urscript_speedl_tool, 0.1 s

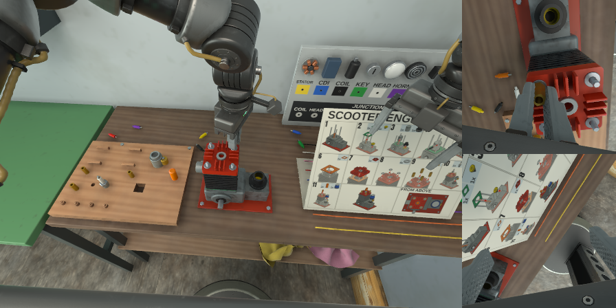R 358 340 287, 0 100 0, 62 0 -79, 110. L 9 421 365, 0 100 0, -44 0 -90, 12. Base. Camera 606, 0 79 61, 100 0 0

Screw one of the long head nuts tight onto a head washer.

speedl(in_tool([0.000, 0.000, 0.000, 0.00, 0.00, 0.00]), a=5) # right
rq_move(0) # right
speedl(in_tool([0.000, 0.000, 0.000, 0.00, 0.00, 0.20]), a=5) # left
rq_move(255) # left
set_base([0.000, 0.000, 0.00])
